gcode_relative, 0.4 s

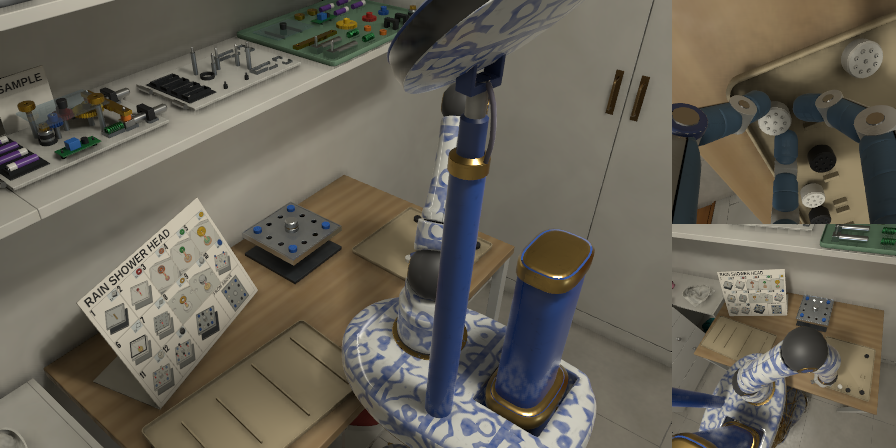R 215 -275 27, 14 2 -99, 62 -78 7, 22, tips 0 -19 146, 14 8 145, -17 12 146. Base. Camera -408 829 1118, 53 -61 -59, -76 -65 -2

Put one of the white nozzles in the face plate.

G91 G1 X0.0 Y0.0 Z5.2 A0.0 B0.0 C0.0 S6.8
M100 (middle) -0.9 -1.4 0.6
